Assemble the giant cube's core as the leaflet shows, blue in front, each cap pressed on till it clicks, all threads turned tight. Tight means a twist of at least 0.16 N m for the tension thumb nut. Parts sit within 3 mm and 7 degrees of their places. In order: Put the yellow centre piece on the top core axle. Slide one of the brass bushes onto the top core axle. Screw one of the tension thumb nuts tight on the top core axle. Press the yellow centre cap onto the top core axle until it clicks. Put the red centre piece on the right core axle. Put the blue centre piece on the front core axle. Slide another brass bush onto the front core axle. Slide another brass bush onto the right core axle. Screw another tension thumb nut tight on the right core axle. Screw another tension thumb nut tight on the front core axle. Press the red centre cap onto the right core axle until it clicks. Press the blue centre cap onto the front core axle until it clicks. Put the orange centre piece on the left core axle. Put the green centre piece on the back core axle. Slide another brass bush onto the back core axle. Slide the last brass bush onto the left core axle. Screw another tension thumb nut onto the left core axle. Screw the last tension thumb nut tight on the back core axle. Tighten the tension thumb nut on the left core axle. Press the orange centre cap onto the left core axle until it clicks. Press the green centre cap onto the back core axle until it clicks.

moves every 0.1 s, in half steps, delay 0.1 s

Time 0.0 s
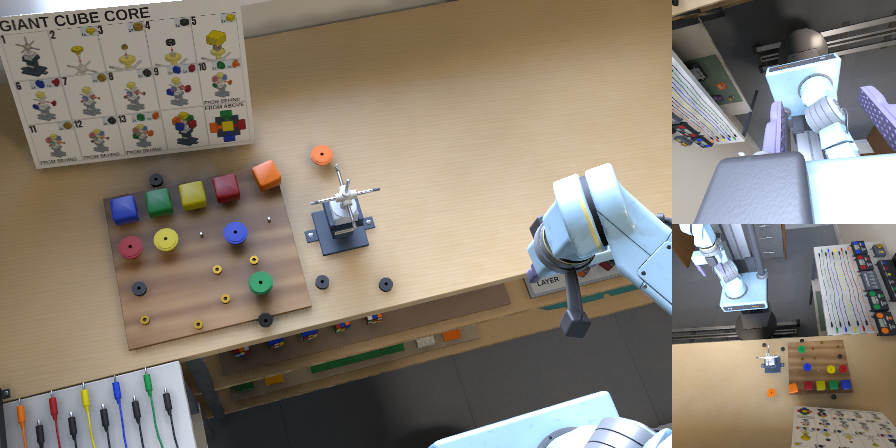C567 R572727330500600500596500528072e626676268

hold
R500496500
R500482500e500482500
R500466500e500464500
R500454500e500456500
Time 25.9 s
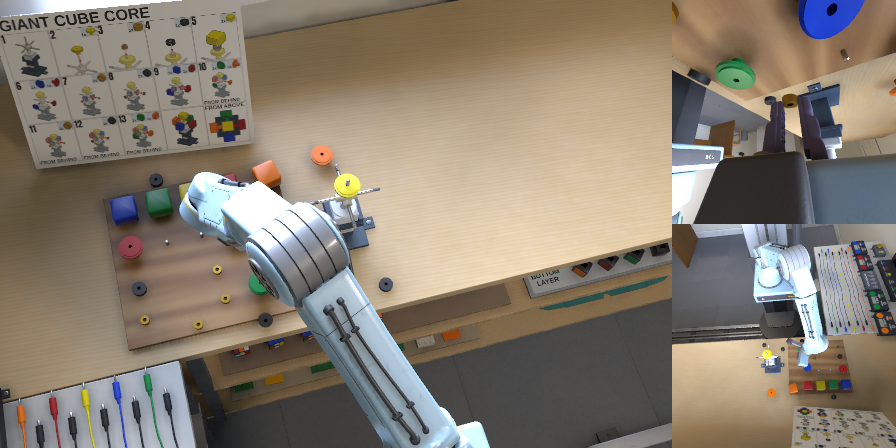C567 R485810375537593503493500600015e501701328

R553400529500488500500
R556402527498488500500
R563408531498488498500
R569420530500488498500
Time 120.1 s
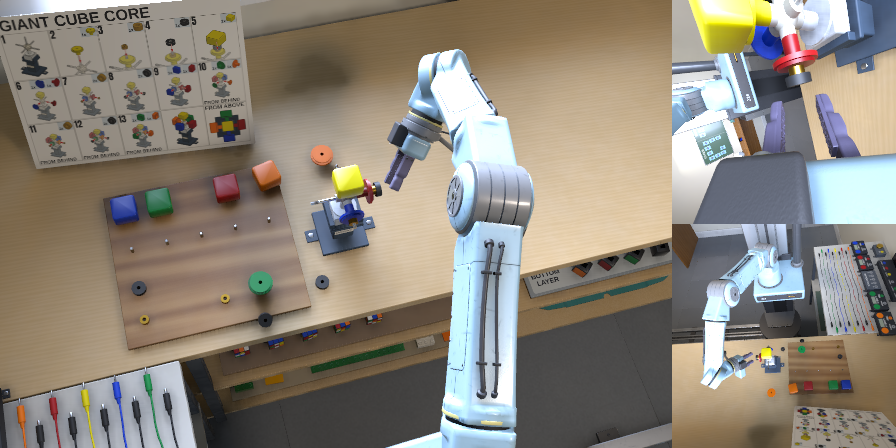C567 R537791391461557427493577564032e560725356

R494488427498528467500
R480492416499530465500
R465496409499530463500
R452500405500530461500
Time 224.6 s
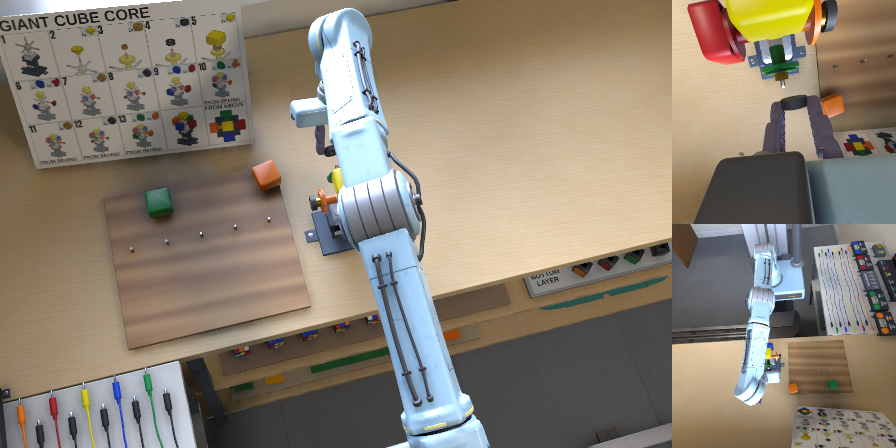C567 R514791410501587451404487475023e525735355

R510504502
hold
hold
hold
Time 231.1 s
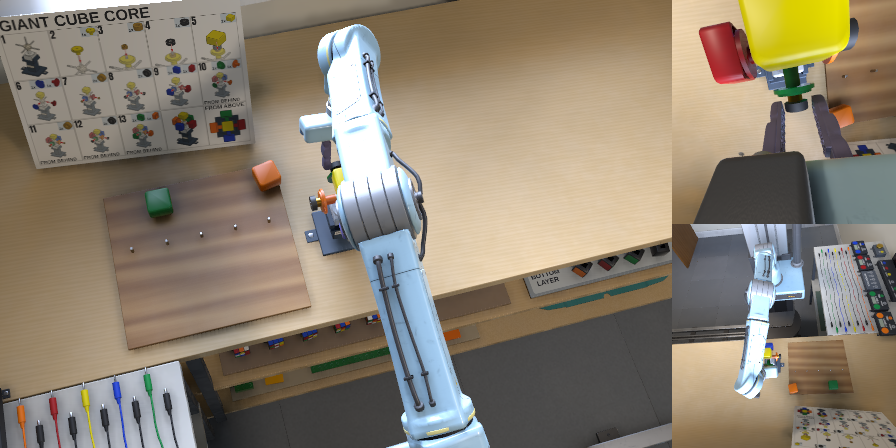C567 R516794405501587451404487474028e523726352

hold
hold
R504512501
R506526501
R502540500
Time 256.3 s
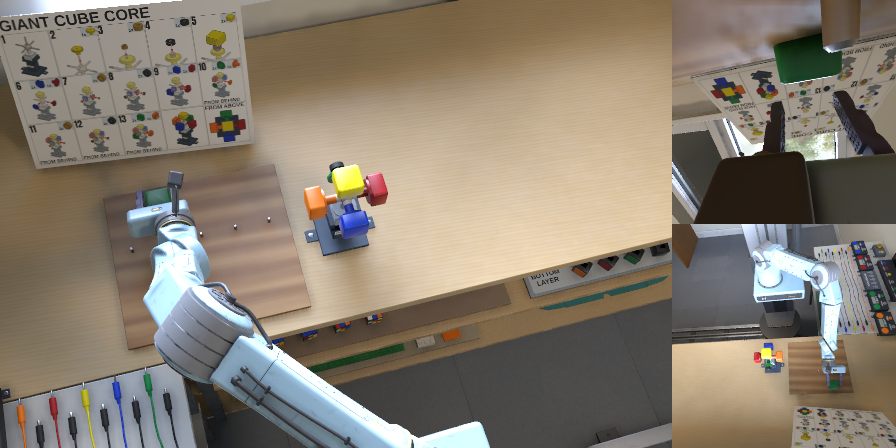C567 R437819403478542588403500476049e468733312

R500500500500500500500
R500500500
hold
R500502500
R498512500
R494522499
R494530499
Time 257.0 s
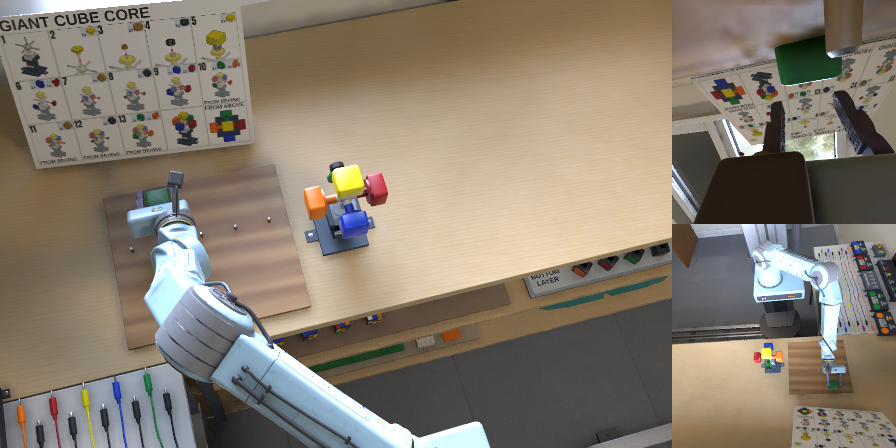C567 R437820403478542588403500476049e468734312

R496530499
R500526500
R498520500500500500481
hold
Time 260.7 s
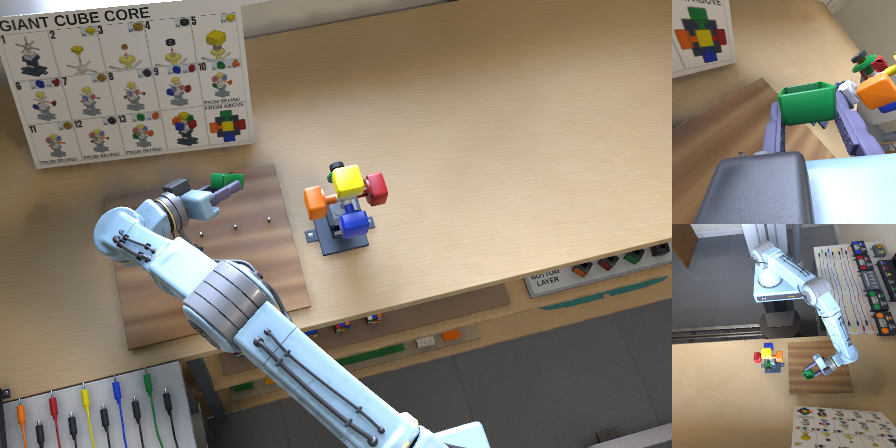C567 R464806400574528561561434456044e475744324

R533476509529548540500
R535476507529550538500
R535476507529550536500
R537476507527552536500
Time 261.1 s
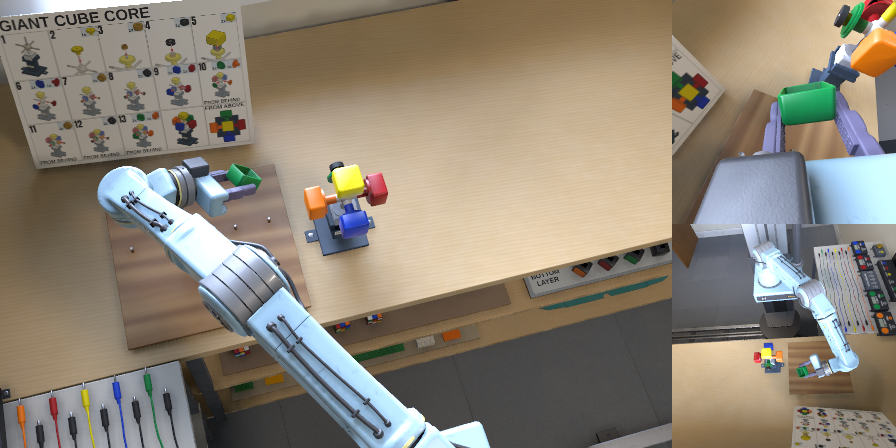C567 R472801402582541539554465423044e480743330

R539476508528554534500
R542476506526554532500
R544476505526554532500
R544476505527556530500
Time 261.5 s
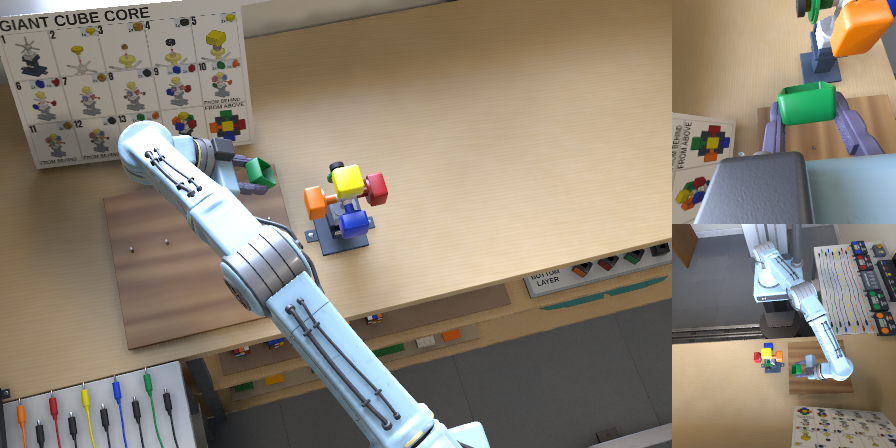C567 R480796404581557515522494403044e487741336

R544478505523558527500e555478533
R544480505521558527500
R548480506521560527500
R544480505519562526500
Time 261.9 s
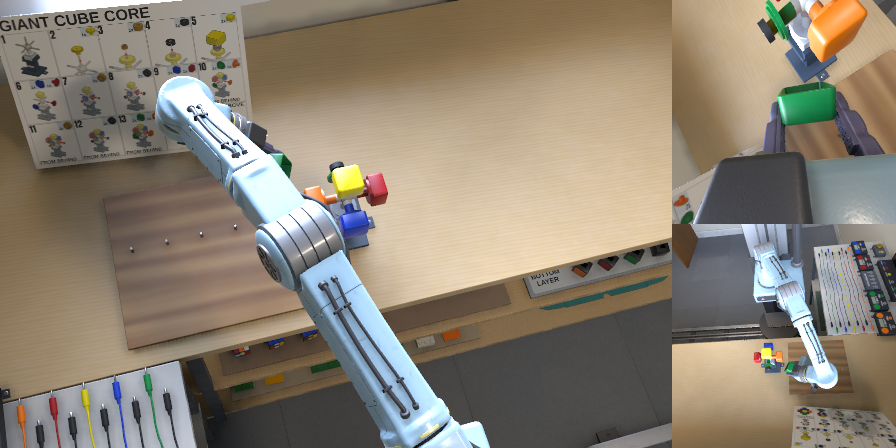C567 R490791405569572493478512403044e498735343

R542482506515564526500
R543484509514564523500
R547484509512564523500
R549486512508564522500
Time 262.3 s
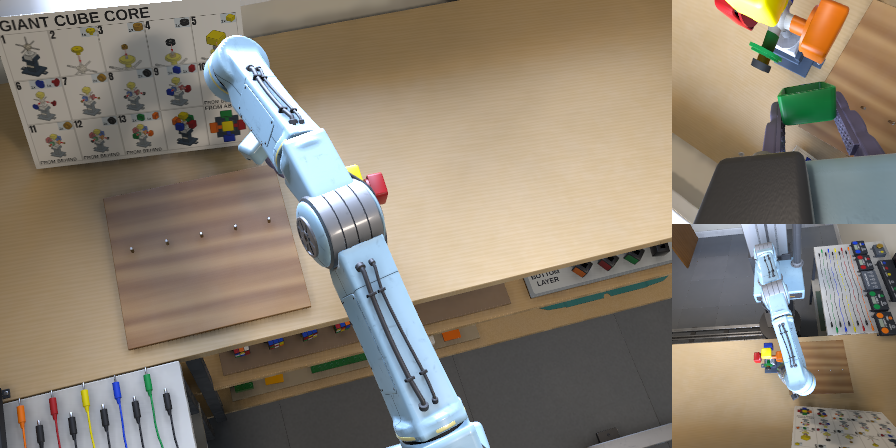C567 R499787406547584474434514426044e511729348

R552488516506564522500
R557498522502558519500
R558504524501548515500
R547508520500532510500
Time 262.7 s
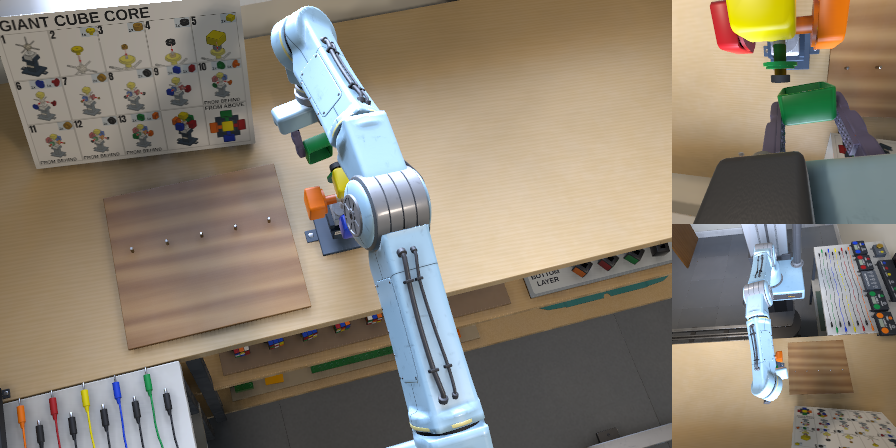C567 R511785410519590461407504463044e526727353

R530510512499516506500
R511506504
hold
R500500500
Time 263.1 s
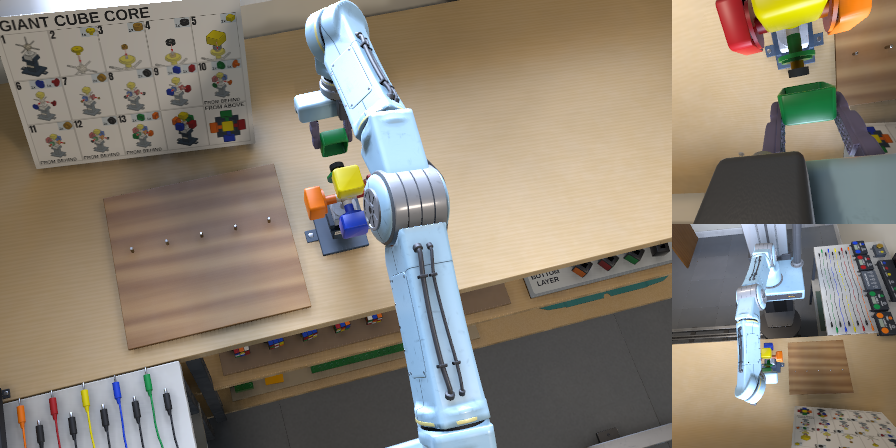C567 R516787413511591459403500474044e533729356

hold
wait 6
R502516500
R502534498
R503550496e513512505
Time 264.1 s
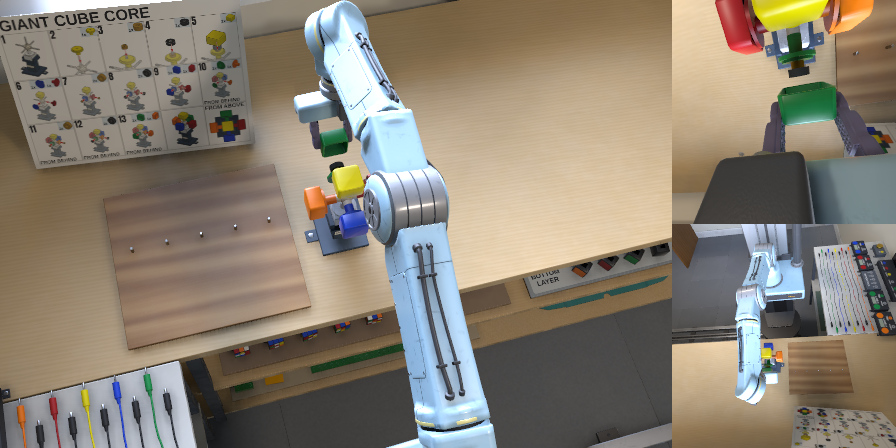C567 R516788413511591459403500474044e533730356

R504550493
R506534481
R508512469
R508500471
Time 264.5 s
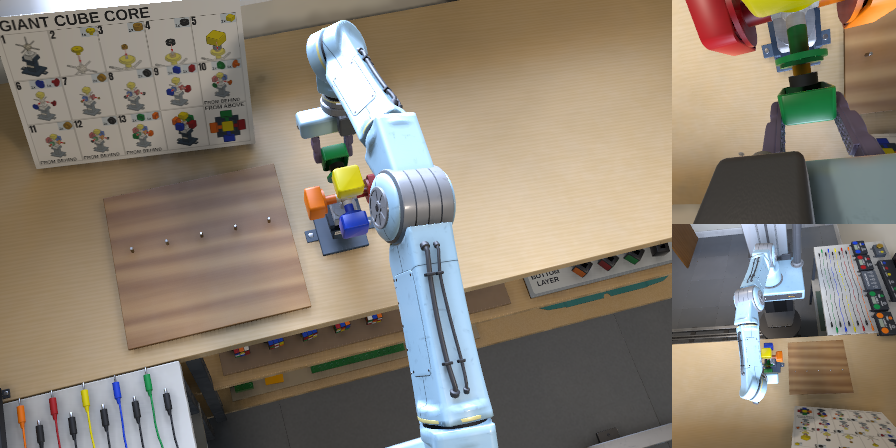C567 R517798410511590459403500474044e536730356

R506500479
R504504482
R505506483500502500500
hold
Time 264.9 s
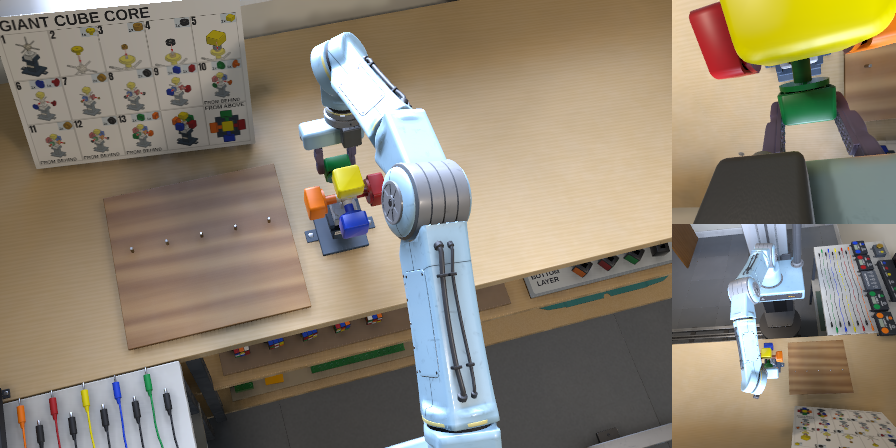C567 R518798406511591460403500474044e539722354

hold
hold
R501504494
R500502502
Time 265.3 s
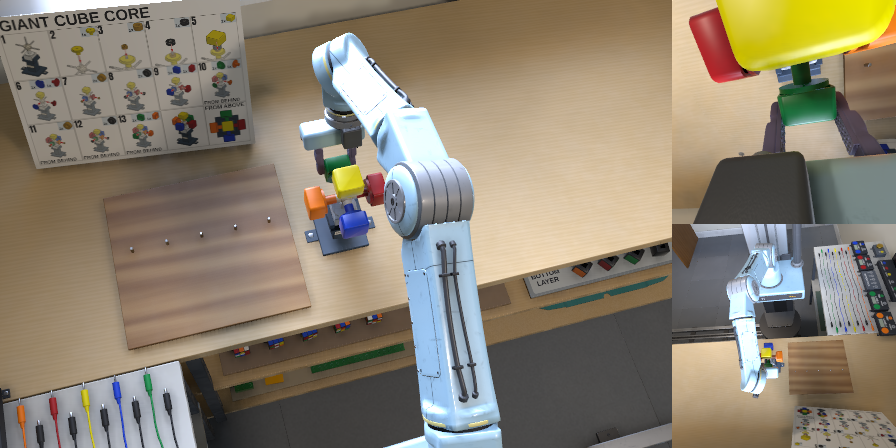C567 R518798406510591460403500476044e539721354

R499500504
hold
hold
R502500502
R502500500500498500510
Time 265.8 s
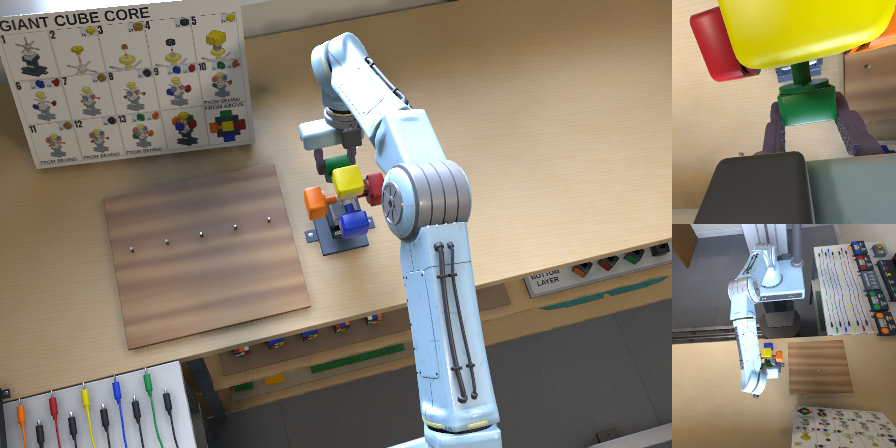C567 R518798406511591459403500475044e538723355

R502500500500498500505
R500500500
hold
R500498502
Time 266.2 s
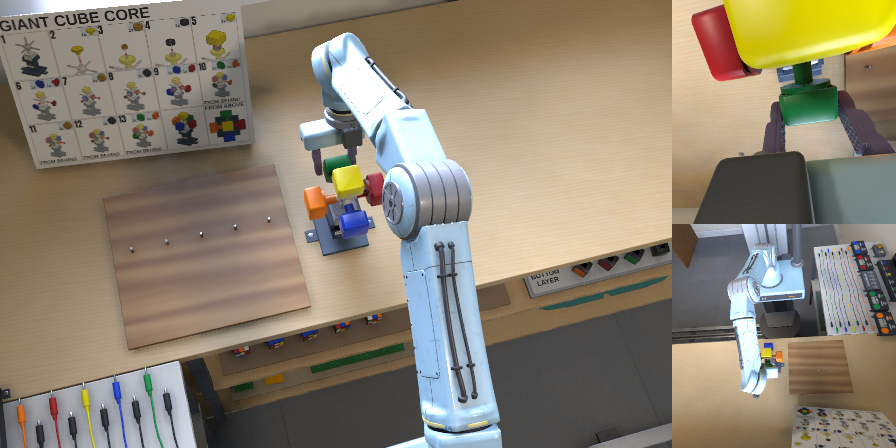C567 R518798406511591460403500474049e538722354

R501488506
R501478515
R497464524
R494454529500500500508
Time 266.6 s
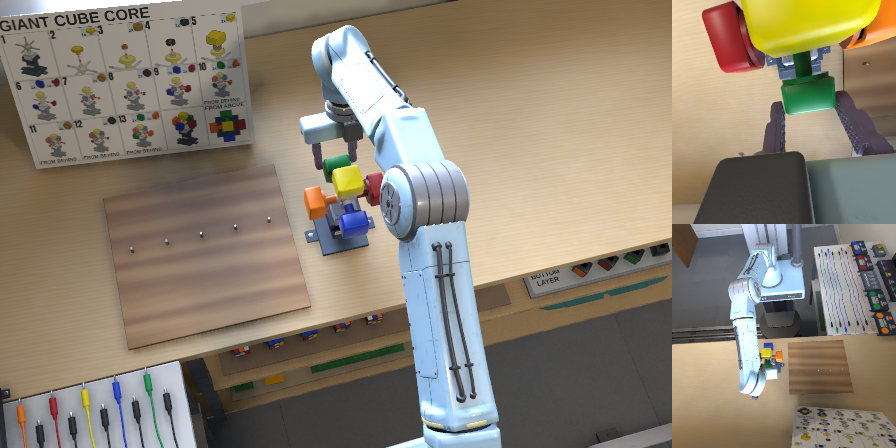C567 R518794408511591459403500474049e538723355

R491446533510500502500
R489442535522500504522
R489434545533500509500
R487436553541500510500e520450484
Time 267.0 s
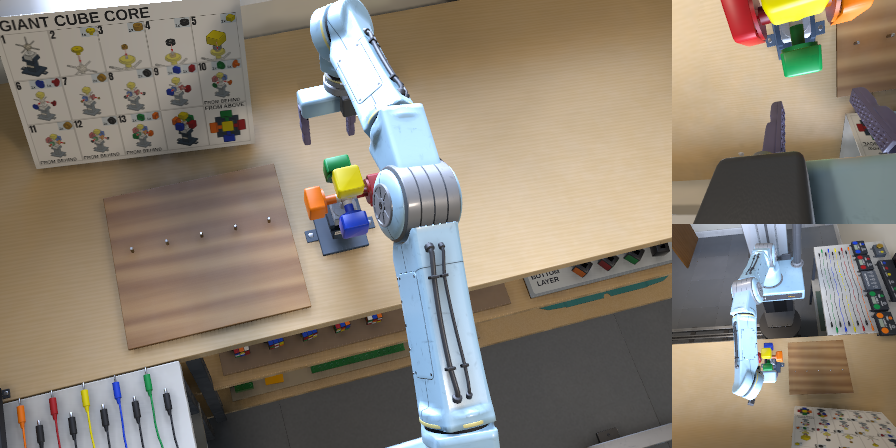C567 R516782415508595469403500474071e535723354

R489452543535500509500e522454484
R493470525525500507500
R495488513
hold
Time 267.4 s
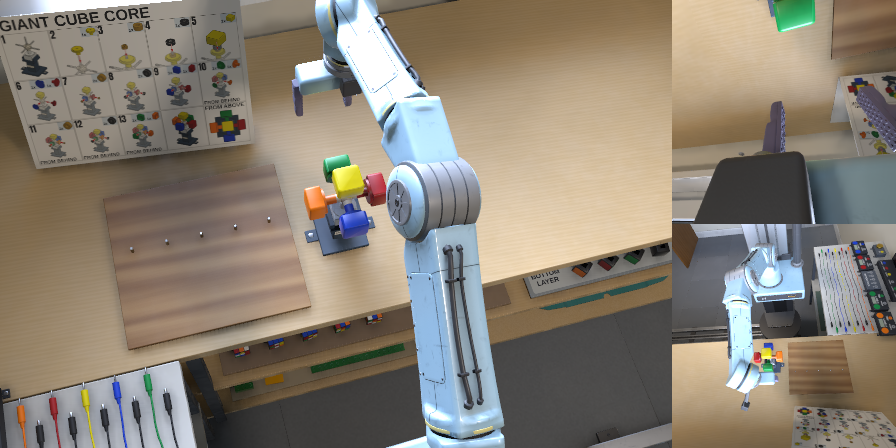C567 R515773423502600491403500475072e539713351

hold
hold
hold
hold
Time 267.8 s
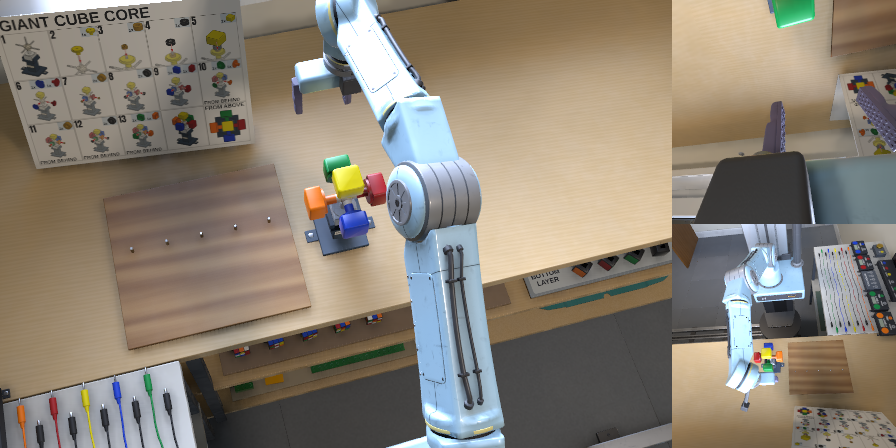C567 R514773423502600491403500475072e539714351

hold
hold
hold
hold
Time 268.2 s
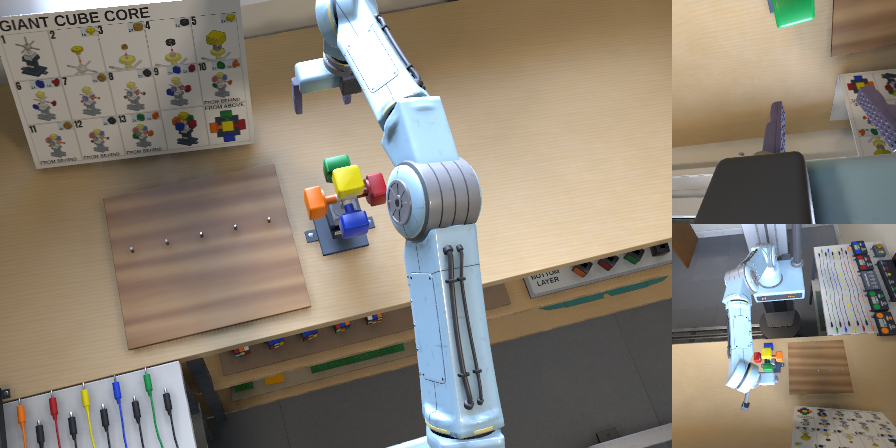C567 R514773423502600491403500475072e539714351

done
